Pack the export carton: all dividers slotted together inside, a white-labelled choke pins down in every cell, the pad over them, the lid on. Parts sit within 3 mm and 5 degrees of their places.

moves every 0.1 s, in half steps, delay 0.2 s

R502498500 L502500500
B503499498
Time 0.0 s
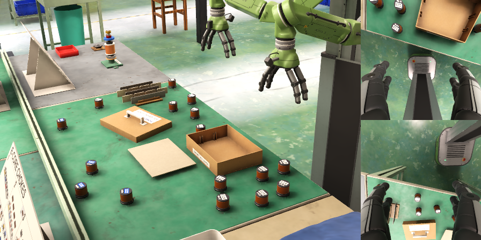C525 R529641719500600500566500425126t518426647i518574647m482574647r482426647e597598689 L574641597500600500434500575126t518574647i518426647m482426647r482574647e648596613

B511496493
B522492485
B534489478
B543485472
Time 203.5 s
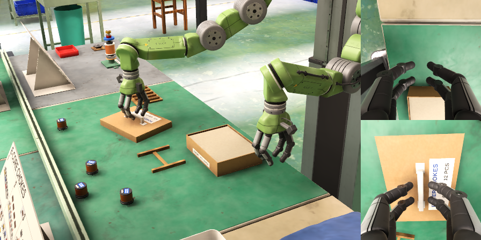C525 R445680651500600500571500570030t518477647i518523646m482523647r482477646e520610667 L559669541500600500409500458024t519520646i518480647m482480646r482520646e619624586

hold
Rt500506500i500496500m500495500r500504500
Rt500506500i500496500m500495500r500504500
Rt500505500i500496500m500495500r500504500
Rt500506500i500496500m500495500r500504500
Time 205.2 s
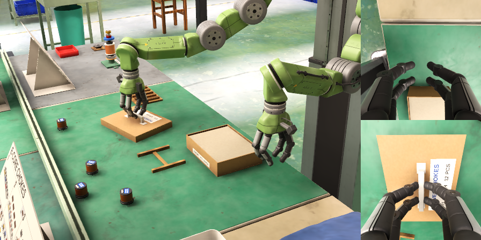C525 R445679651500600500571500570006t518490647i518513646m482512646r482489646e520610667 L559669541500600500409500458024t519520646i518480647m482480646r482520646e619624586

R528424480500502500500
R552444461501506498500
R571470446501508498500 L503500499
R582488437501508498500
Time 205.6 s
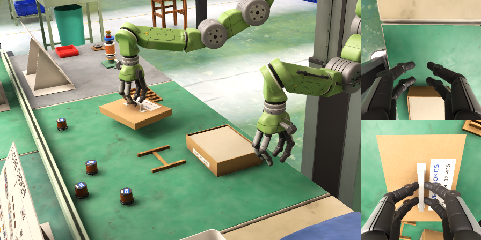C525 R446665650499600500572501570006t518490647i518513646m482512646r482489646e522609666 L559669542500600500409500458024t519520646i518480647m482480646r482520646e619624586

R588498433501508498500
R588498433501510498500
R588500433501510498500
R587500435498510499500
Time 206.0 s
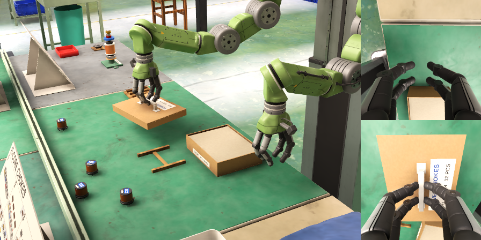C525 R462661638499600500576500565006t518490647i518513646m482512646r482489646e534614663 L559669541500600500409500458024t519520646i518480647m482480646r482520646e619624586

R585500434498512499500
R585500434501512498500
R585498434501510498500
R587500435499510497500
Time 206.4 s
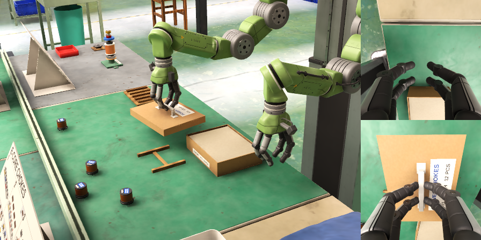C525 R479661624499600500580501559006t518490647i518513646m482512646r482489646e545618660 L559669541500600500409500458024t519520646i518480647m482480646r482520646e619624586

R586500437498510499500
R584498436498510499500
R584498436500510500500
R584500436501510498500
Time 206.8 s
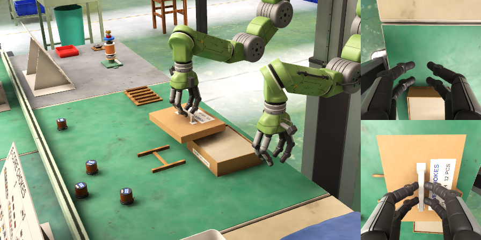C525 R497661611499600500585500553006t518490647i518513646m482512646r482489646e554621658 L559669541500600500409500458024t519520646i518480647m482480646r482520646e619624586

R584502436499510497500
R582504437498508499500
R571512448498506499500
R554520460
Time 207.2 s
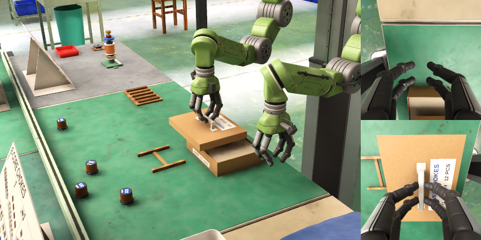C525 R514661597499600501588500547006t518490647i518513646m482512646r482489646e560622655 L559669541500600500409500458024t519520646i518480647m482480646r482520646e619624586

R529514478498502499500
R511504494
R501498503
hold
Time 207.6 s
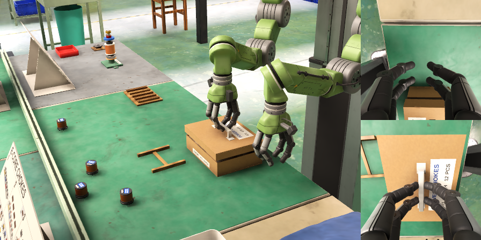C525 R526665588500600500590500544006t518490647i518513646m482512646r482489646e563624652 L559669541500600500409500458024t519520646i518480647m482480646r482520646e619624586

hold
hold
hold
hold
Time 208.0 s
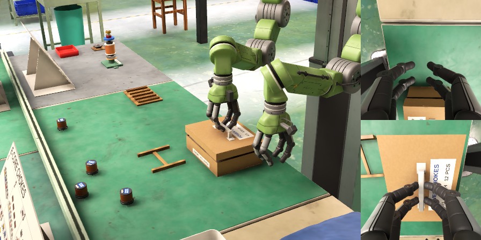C525 R526665588500600500590500544006t518490647i518513646m482512646r482489646e563624652 L559669541500600500409500458024t519520646i518480647m482480646r482520646e619624586

hold
R498506504500498500500
R497510503500496500500
R498508504
R499502502500498500500
hold
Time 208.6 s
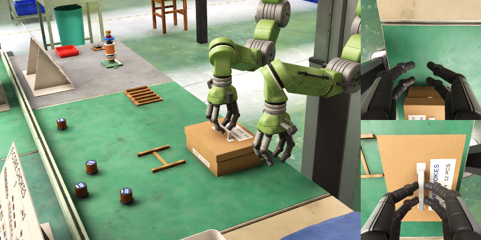C525 R525666588500600500589500545006t518490647i518513646m482512646r482489646e563624652 L559669541500600500409500458024t519520646i518480647m482480646r482520646e619624586

hold
R502508501
R502516501
R502522501
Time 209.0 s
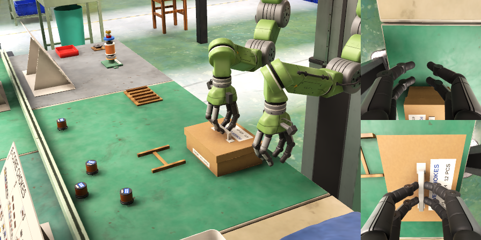C525 R525666588500600500589500546006t518490647i518513646m482512646r482489646e563625652 L559669541500600500409500458024t519520646i518480647m482480646r482520646e619624586

R501522503
R501520503
R501516503
hold
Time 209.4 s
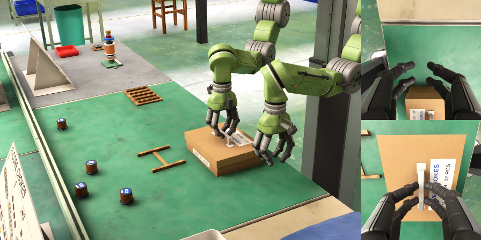C525 R525671588500600500589500546006t518490647i518513646m482512646r482489646e563626653 L559669541500600500409500458024t519520646i518480647m482480646r482520646e619624586

R501502503
hold
hold
R501498503
hold
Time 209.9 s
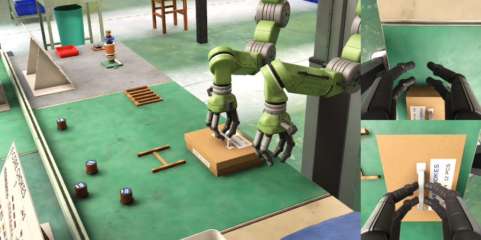C525 R525673588500600500589500546006t518490647i518513646m482512646r482489646e564627653 L559669541500600500409500458024t519520646i518480647m482480646r482520646e619624586

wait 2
R502500501t500509496i500487495m500488495r500512495
Rt500501499i500498499m500498499r500502499
Rt500499500i500501500m500501500r500499500
Rt500499500i500501500m500501500r500499500
R499500502t500498500i500502500m500502500r500498500
Rt500498500i500502500m500502500r500498500
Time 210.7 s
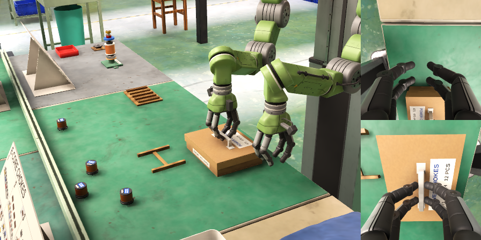C525 R525673588500600500589500546009t518489647i518514647m482514647r482488646e564627653 L559669541500600500409500458024t519520646i518480647m482480646r482520646e619624586

Rt500491500i500507500m500508500r500492500
Rt500487500i500512500m500512500r500487500
Rt500484500i500515500m500515500r500485500
Ri500510500m500510500
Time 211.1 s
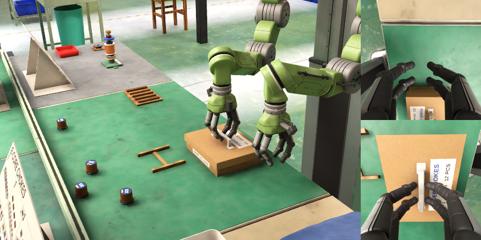C525 R525673588500600500589500546019t518483647i518518647m482518647r482484646e564627653 L559669541500600500409500458024t519520646i518480647m482480646r482520646e619624586

hold
Rt500499500r500497500
R502492501
R502476501
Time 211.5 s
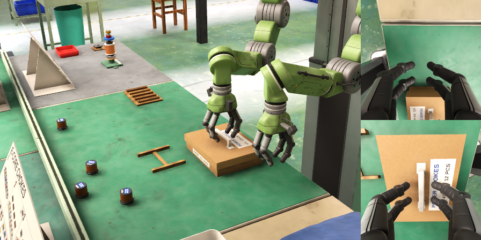C525 R525673588500600500589500546044t518470647i518530647m482530647r482471646e564627653 L559669541500600500409500458024t519520646i518480647m482480646r482520646e619624586

R498454510
R486432527
R468426549
R450440576
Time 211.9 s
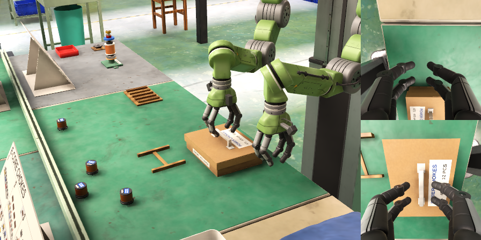C525 R524666589500600500589500546044t518470647i518530647m482530647r482470646e563625653 L559669541500600500409500458024t519520646i518480647m482480646r482520646e619624586

R437460595
R432468601
R436470592
R447474577
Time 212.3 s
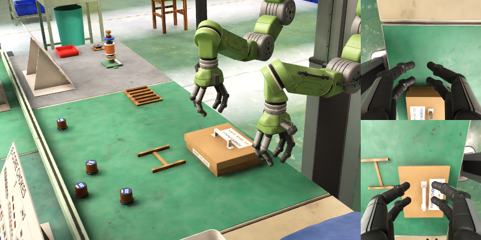C525 R513655605500600499589501546044t518470647i518530647m482530647r482470646e562620658 L559669541500600500409500458024t519520646i518480647m482480646r482520646e619624586

R465482555
R484490528
R496496509
hold
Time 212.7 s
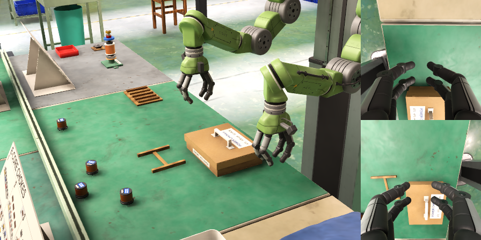C525 R504650619500600499589500546044t518470647i518530647m482530647r482470646e560615664 L559669541500600500409500458024t519520646i518480647m482480646r482520646e619624586

hold
hold
hold
hold
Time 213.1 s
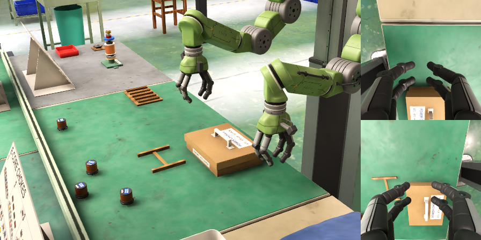C525 R503650619500600500589500546044t518470647i518530647m482530647r482470646e560615664 L559669541500600500409500458024t519520646i518480647m482480646r482520646e619624586

hold
hold
hold
hold
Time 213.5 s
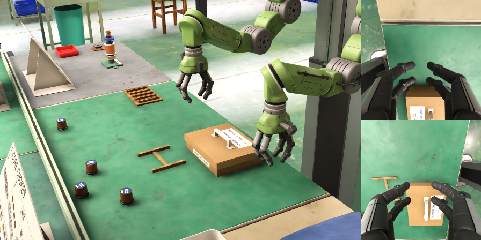C525 R503650619500600500589500546044t518470647i518530647m482530647r482470646e560615664 L559669541500600500409500458024t519520646i518480647m482480646r482520646e619624586

hold
hold
hold
hold
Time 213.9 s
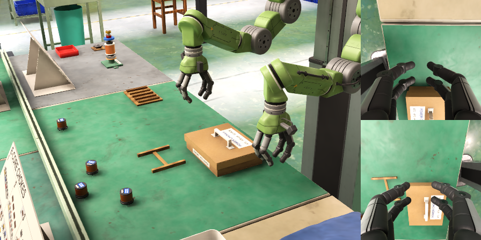C525 R503650619500600500589500546044t518470647i518530647m482530647r482470646e560615664 L559669541500600500409500458024t519520646i518480647m482480646r482520646e619624586

done
